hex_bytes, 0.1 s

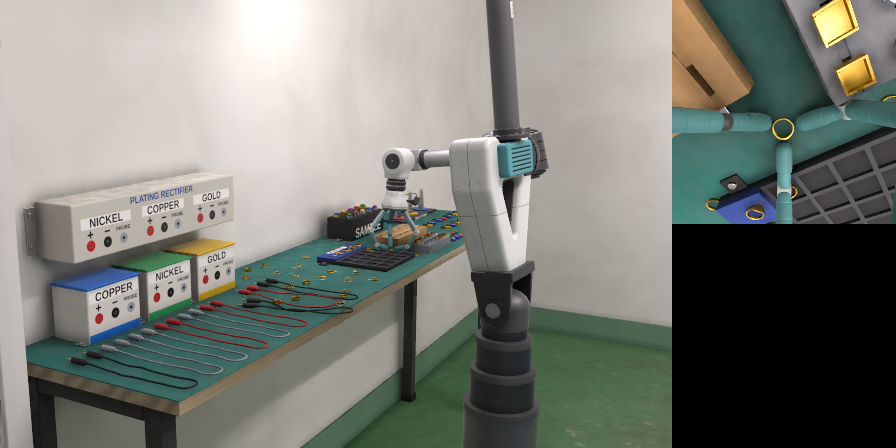R 165 560 2318, -7 100 -5, 2 -5 -100, 26, tips 0 -20 167, 17 10 168, -16 10 168. Base. Camera 542, 0 19 98, 100 0 0

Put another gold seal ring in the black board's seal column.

800800800800800800D96800800800800800800800800800800800800
